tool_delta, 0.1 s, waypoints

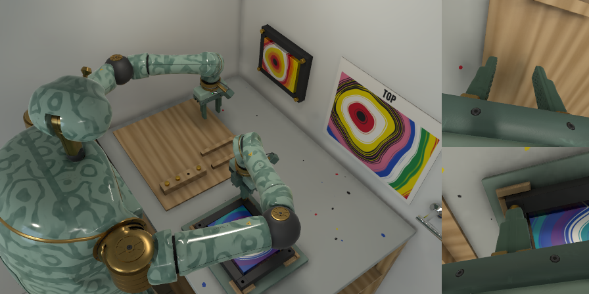R 73 1043 765, -1 100 -1, 56 0 -83, 0. L -35 1016 1106, 0 100 0, -82 0 -57, 48. Base. Camera 1118, 0 74 68, 100 0 0

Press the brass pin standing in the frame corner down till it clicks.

R500500519499500500500 L500501500 B500501500
